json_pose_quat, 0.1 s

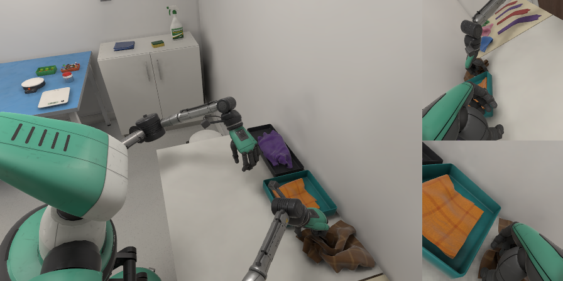R 753 -64 17, 3 0 -100, 100 8 3, 25, tips 15 19 125, 15 75 125, 6 43 74, -10 40 66, -21 39 60. L 616 193 119, 0 0 -100, -33 94 0, 32, tips 15 -23 124, 21 -70 125, 4 -70 125, -13 -71 122, -28 -73 110. Base. Camera 374 -477 802, 16 76 -63, 97 -24 -5
{"right": {"position": [0.753, -0.064, 0.017], "rotation": [0.011, 0.677, 0.736, 0.010], "gripper": 0.025, "thumb": [0.015, 0.019, 0.125], "index": [0.015, 0.075, 0.125], "middle": [0.006, 0.043, 0.074], "ring": [-0.010, 0.040, 0.066], "little": [-0.021, 0.039, 0.060]}, "left": {"position": [0.616, 0.193, 0.119], "rotation": [0.000, 0.167, -0.986, 0.000], "gripper": 0.032, "thumb": [0.015, -0.023, 0.124], "index": [0.021, -0.070, 0.125], "middle": [0.004, -0.070, 0.125], "ring": [-0.013, -0.071, 0.122], "little": [-0.028, -0.073, 0.110]}, "base": [0.000, 0.000, 0.000]}

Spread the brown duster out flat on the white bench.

{"right": {"position": [0.753, -0.064, 0.015], "gripper": 0.026, "ring": [-0.009, 0.040, 0.066]}}
